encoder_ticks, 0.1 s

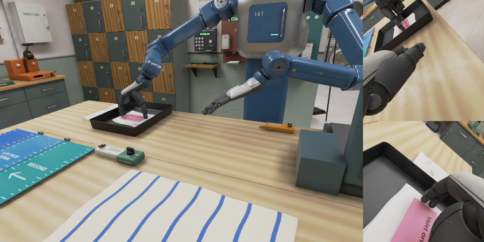R joints 23 61 -40 105 28 -103 117, 603 -580 33, -1 -1 -100, 4 -100 1, 123, tips 21 -5 177, 33 139 178, 9 139 178, -14 57 93, -31 56 82. L joints 37 29 -58 110 61 -69 -23, 554 -39 60, 0 -1 -100, -10 100 -1, 42, tips 79 -147 105, 38 -204 137, 7 -218 145, -25 -206 138, -56 -174 120. Torso joints 518. Camera 1476 151 417, -83 -42 -37, -44 90 -4
2310,2740,1596,3237,2364,877,3377,123,21,-5,177,33,139,178,9,139,178,-14,57,93,-31,56,82,2468,2380,1390,3304,2747,1267,1786,42,79,-147,105,38,-204,137,7,-218,145,-25,-206,138,-56,-174,120,518

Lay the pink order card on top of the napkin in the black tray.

2310,2740,1597,3238,2364,876,3378,123,21,-5,177,33,139,178,9,138,178,-14,57,93,-31,56,84,2468,2380,1390,3303,2747,1267,1786,42,79,-147,106,38,-204,137,7,-218,145,-25,-205,138,-56,-174,120,518
